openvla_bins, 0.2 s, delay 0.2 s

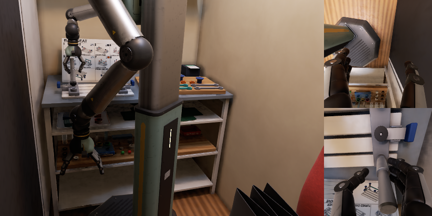R -524 -226 1605, -6 93 35, -93 7 -35, 48, tips 0 -31 144, 23 30 146, 0 34 147, -23 30 147. L -319 247 1077, -7 94 33, -95 3 -30, 126, tips 0 76 145, 23 -74 147, 0 -74 147, -23 -74 147. Base. Camera 1301, 6 -93 -35

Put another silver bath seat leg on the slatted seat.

130 93 115 130 128 128 91 128 128 128 128 128 128 128 128 128 128 128 128 128 128 128 128 128 128 255 128 128 128 128 128 128 128 128 128 128 128 128 128 128 128
